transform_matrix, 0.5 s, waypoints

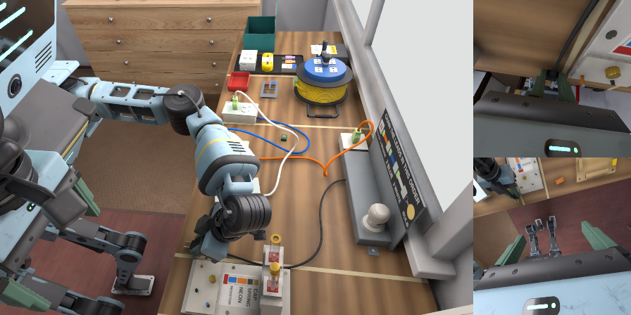R 390 -187 314, 0 0 -100, 0 -100 0, 110. L 475 -23 18, -57 4 -82, -8 -100 1, 24. Base. Camera 634 -314 634, -12 68 -72, 99 13 -5
right matrix: 1.000 0.000 0.000 0.390 0.000 -1.000 0.001 -0.187 0.000 -0.001 -1.000 0.314; gripper: 0.110
left matrix: 0.819 -0.082 -0.568 0.475 -0.071 -0.997 0.042 -0.023 -0.570 0.006 -0.822 0.018; gripper: 0.024
base: 0.000 0.000 0.000

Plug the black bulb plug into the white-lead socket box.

left matrix: 0.864 -0.065 -0.500 0.476 -0.054 -0.998 0.035 -0.022 -0.501 -0.003 -0.866 0.042; gripper: 0.000
